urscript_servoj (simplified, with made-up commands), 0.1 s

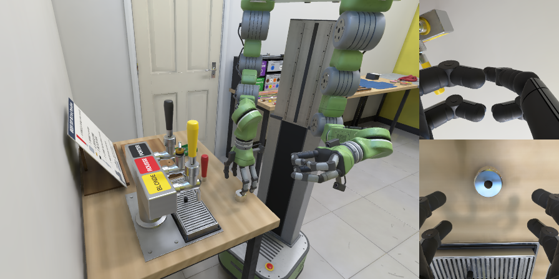R joints -37 -10 48 61 137 124 101, 413 49 87, 0 0 -100, 29 96 0, 90, tips 19 -53 147, 18 53 147, -18 53 147, -18 -53 147. L joints 40 -8 -5 124 93 -80 -151, 520 282 293, 92 -36 -16, 40 85 35, 0, tips 0 0 146, 18 -11 108, -18 -11 108, -18 11 108. Torso joints 832. Base. Camera 998 455 605, -64 -62 -45, -71 70 4
right: servoj([-0.6383, -0.1661, 0.8436, 1.0584, 2.3898, 2.1572, 1.7551])
right: rq_move(74)
right: set_thumb([0.019, -0.053, 0.147])
right: set_index([0.018, 0.053, 0.147])
right: set_middle([-0.018, 0.053, 0.147])
right: set_ring([-0.018, -0.053, 0.147])
left: servoj([0.6987, -0.1441, -0.0811, 2.1581, 1.6162, -1.3927, -2.6307])
left: rq_move(255)
left: set_thumb([0.000, 0.000, 0.146])
left: set_index([0.018, -0.011, 0.108])
left: set_middle([-0.018, -0.011, 0.108])
left: set_ring([-0.018, 0.011, 0.108])
set_torso([0.832])
set_base([0.000, 0.000, 0.0000])

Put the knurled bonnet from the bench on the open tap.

right: rq_move(0)
right: set_thumb([0.019, -0.074, 0.146])
right: set_index([0.018, 0.074, 0.146])
right: set_middle([-0.018, 0.074, 0.146])
right: set_ring([-0.018, -0.074, 0.146])
left: set_thumb([0.000, -0.001, 0.146])
left: set_index([0.018, -0.012, 0.109])
left: set_middle([-0.018, -0.012, 0.108])
left: set_ring([-0.018, 0.011, 0.109])
set_base([0.000, 0.000, 0.0001])
